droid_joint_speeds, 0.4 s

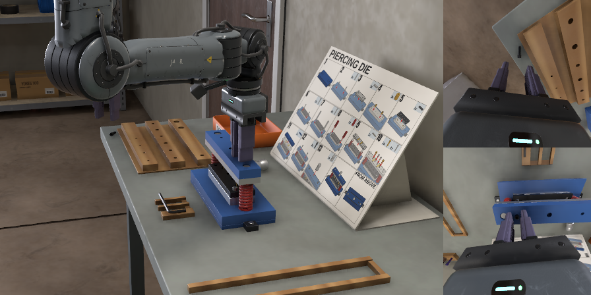R joints -6 4 -31 97 -8 -90 31, 337 -60 134, 1 0 -100, -14 99 -1, 18. L joints 45 74 -125 98 -12 -19 -28, 147 466 64, -1 0 -100, 75 -66 0, 36. Torso joints 672. Base. Camera -65 -1207 605, 28 89 -35, 96 -29 1

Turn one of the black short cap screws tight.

[0.04, -0.05, 0.21, -0.06, -1.00, 0.01, -1.37, 0.81, 0.00, 0.00, 0.00, 0.00, 0.00, 0.00, 0.00, 0.61, 0.000, 0.000, 0.000, 0.000]
